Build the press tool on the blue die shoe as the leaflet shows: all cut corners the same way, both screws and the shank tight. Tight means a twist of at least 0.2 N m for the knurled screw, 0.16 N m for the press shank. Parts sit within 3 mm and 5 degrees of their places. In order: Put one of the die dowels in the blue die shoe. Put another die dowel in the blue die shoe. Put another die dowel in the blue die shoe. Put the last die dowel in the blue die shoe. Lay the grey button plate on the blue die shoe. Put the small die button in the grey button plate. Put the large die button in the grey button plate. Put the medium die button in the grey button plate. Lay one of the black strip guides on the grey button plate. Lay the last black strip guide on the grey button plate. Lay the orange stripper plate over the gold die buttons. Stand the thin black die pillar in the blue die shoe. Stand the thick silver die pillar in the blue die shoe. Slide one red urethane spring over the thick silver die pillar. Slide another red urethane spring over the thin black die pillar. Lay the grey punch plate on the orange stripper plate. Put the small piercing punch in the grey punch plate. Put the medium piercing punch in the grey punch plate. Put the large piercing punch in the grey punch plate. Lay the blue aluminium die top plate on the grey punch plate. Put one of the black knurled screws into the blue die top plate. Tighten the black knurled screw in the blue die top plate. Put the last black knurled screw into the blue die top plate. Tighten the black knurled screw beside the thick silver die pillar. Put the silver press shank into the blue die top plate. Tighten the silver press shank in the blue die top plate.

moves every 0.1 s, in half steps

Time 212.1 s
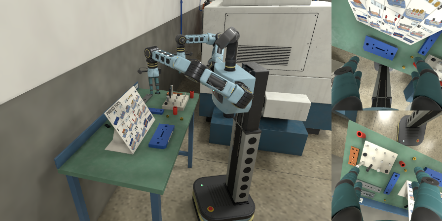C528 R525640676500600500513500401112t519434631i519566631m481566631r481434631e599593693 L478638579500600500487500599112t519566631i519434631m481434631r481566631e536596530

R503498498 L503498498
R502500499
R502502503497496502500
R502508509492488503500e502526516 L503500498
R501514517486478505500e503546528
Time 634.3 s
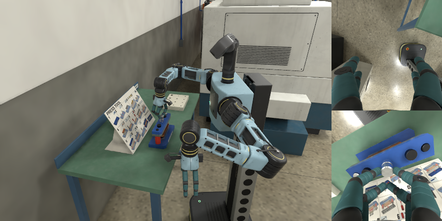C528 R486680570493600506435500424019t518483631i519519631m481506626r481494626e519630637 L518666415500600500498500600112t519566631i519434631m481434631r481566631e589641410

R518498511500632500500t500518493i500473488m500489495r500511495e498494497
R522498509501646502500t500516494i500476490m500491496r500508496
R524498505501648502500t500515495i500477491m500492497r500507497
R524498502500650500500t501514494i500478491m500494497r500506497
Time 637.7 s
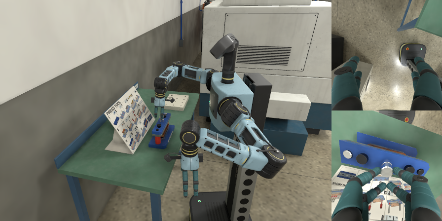C528 R484680567491600500504500400023t518480632i519520632m481508628r481492628e519627638 L518666415500600500498500600112t519566631i519434631m481434631r481566631e589641410

R509500486498384501500t500495499i500505499m500510501r500491501
R512498483498360501500m500511502r500490502
R513498485498352501500t500499500i500501500m500509503r500491503e501504502
R517498489500350500500i500499500m500506502r500493502
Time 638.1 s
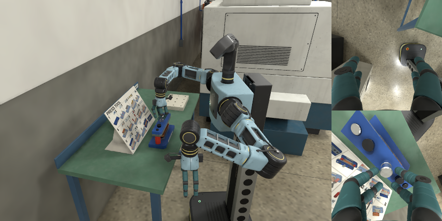C528 R486680564493600493569500427032t518476631i519524631m481518630r481482629e519629638 L518666415500600500498500600112t519566631i519434631m481434631r481566631e589641410

R520500493500350500500m500504501
R524500495500350500500r500497501
R523500500500350500500
R525498506500350500500e500498500
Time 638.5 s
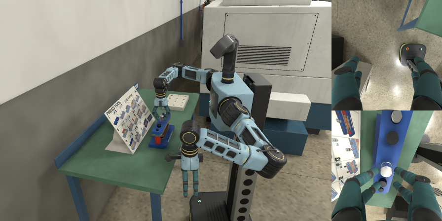C528 R489680563500600491600500495030t518477631i519523631m481522631r481478631e519630638 L518666415500600500498500600112t519566631i519434631m481434631r481566631e589641410

R521500511500350500500
R521500514500350500500
R516500518500350500500
R513498520500350500500
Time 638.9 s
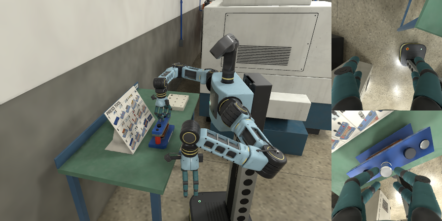C528 R493680565508600495560500580030t518477631i519523631m481522631r481478631e519630638 L518666415500600500498500600112t519566631i519434631m481434631r481566631e589641410

R508498524500350500500
R505498524500350500500
R500500523499350498500
R496500521500350500500e498498497
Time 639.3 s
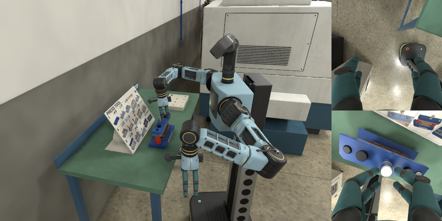C528 R493680568509600502477500597030t518477631i519523631m481522631r481478631e519631637 L518666415500600500498500600112t519566631i519434631m481434631r481566631e589641410

R490500520500350500500e499494498
R486500518500350500500e499492498
R484500515500350500500
R482498509500350500500
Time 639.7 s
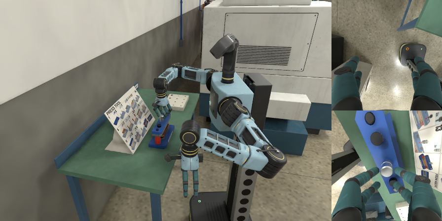C528 R491680571504600508411500545030t518477631i519523631m481522631r481478631e519630637 L518666415500600500498500600112t519566631i519434631m481434631r481566631e589641410

R481498505501350502500
R480498500501350502500
R482500496501350502500
R484500492500350500500
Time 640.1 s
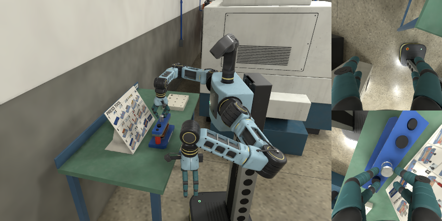C528 R487680571496600509408500461030t518477631i519523631m481522631r481478631e519630637 L518666415500600500498500600112t519566631i519434631m481434631r481566631e589641410

R488500491500376500500
R494500495500422500500
hold
R500498500500490500500
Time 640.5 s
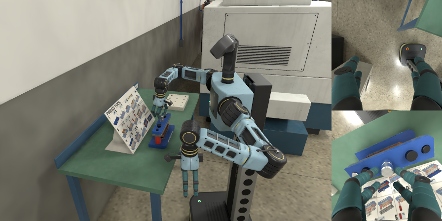C528 R485680570492600505442500418030t518477631i519523631m481522631r481478631e519631638 L518666415500600500498500600112t519566631i519434631m481434631r481566631e589641410

R501498502
hold
Rt500506500i500495500m500496501r500505500
hold
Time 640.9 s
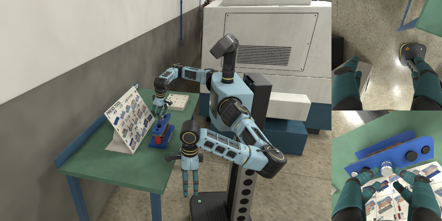C528 R485680570492600505443500418025t518480631i519521631m481521631r481479631e519631637 L518666415500600500498500600112t519566631i519434631m481434631r481566631e589641410

R504500502500502500500t500506500i500495500m500496500r500505500
R504500502500504500500t500502499i500498499m500498499r500501499
Rt500510496i500484494m500486494r500514495
R501500502500504500500t500518492i500472487m500475488r500525488
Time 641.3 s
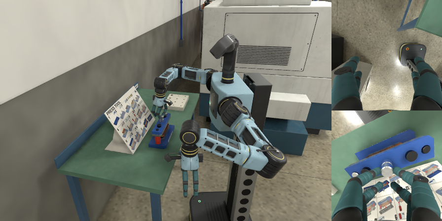C528 R485680570492600506441500419021t518482631i519520631m481512629r481488629e519631637 L518666415500600500498500600112t519566631i519434631m481434631r481566631e589641410

R502500503500514500500t500520491i500469485m500473486r500527486
R508498507500552500500t500520491m500482491r500518490e500494500
R513498510500598500500t500519492i500472487m500487493r500513493e499492498
R518498511500632500500t500517493i500474488m500488494r500512494
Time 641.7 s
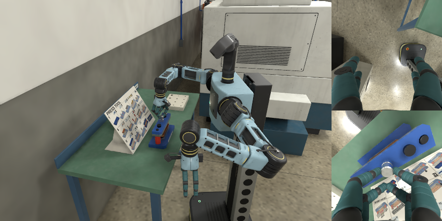C528 R486680571495600508418500443019t518483631i519519631m481505626r481495626e519630637 L518666415500600500498500600112t519566631i519434631m481434631r481566631e589641410

R522498509500646500500t501516494i500475489m500490495r500510495
R524498505500648500500i500476490m500491496
R524498502500650500500t500515494i500477490r500509495
R523500497500650500500i500478491m500492496r500508496
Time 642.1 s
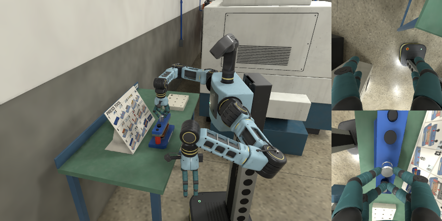C528 R490680571503600509403500525020t518483631i519519631m481506627r481494627e518630637 L518666415500600500498500600112t519566631i519434631m481434631r481566631e589641410

R522500493500650500500t500514495m500492497e498500501
R519498488500650500500i500479492m500493497r500507497e498498501
R515498486500650500500e500498503
R511500484500650500500t500513495i500480492m500494497r500506497e500500503
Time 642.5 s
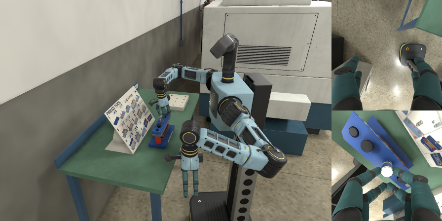C528 R493680569508600505447500585020t519483631i519519631m481506627r481494627e518630637 L518666415500600500498500600112t519566631i519434631m481434631r481566631e589640410

R507500482500650500500e501500504
R504500482500650500500t500513496i500481493m500495498r500505498e504496502
R498500481500650500500t500512496
R495500484500650500500
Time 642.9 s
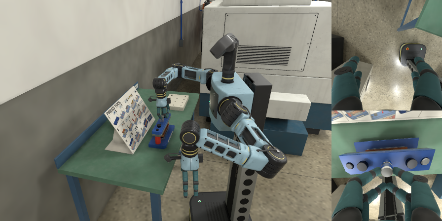C528 R493680565509600496541500591020t518482631i519519631m481506627r481494627e519630637 L518666415500600500498500600112t519566631i519434631m481434631r481566631e589640410

R491500484500650500500i500482494m500496498
R487500490500650500500i500483494r500504498
R484500492501650502500t500512496m500497498
R483500498500650503500t500511496i500484494
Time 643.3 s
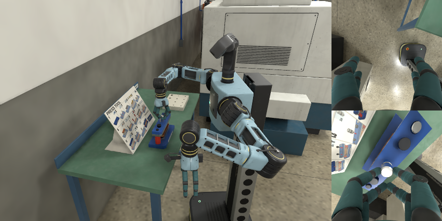C528 R490680563503600491596499528020t518482631i519519631m481506627r481494627e519630638 L518666415500600500498500600112t519566631i519434631m481434631r481566631e589640410

R481500502498650501500r500503498e502490503 Le499498498
R482500506498650501500m500497499r500503499
R483500511500650500500
R485500514500650500500t500513496i500482493m500495498r500505498
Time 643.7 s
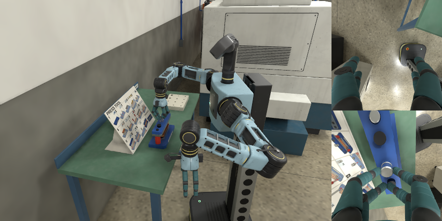C528 R486680563495600492583500445020t518482631i519519631m481507627r481493627e520629638 L518666415500600500498500600112t519566631i519434631m481434631r481566631e589640410

R488500517500650500500
R493500520498650501500
R496500521500642500500t501512496i500483494m500496499r500504498
R499500516500602500500e499492498
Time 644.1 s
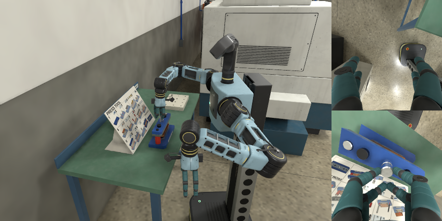C528 R484681567491600498514500401020t518482631i519519631m481506627r481494627e519628638 L518666415500600500498500600112t519566631i519434631m481434631r481566631e589640410

Rt501510496i500485494m500498499r500502499
Rt500510497i500486495
R502498503500504500500m500499499r500501499
Rr500502499
Rm500498499
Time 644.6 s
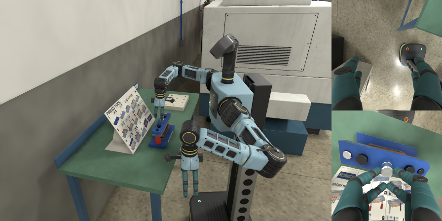C528 R484680567491600500500500400020t518482631i519519631m481507627r481493627e519627638 L518666415500600500498500600112t519566631i519434631m481434631r481566631e589640410

Rt500505499i500492498m500499500r500501500
R503500500501496502500t500499500i500499500m500499500r500500501
R503500498500470500500t500498500i500502500m500502500r500498500
R506500491500426500500t500496500i500504500m500504500r500496500
R507500487500386500500t500496500i500505500m500505500r500495500
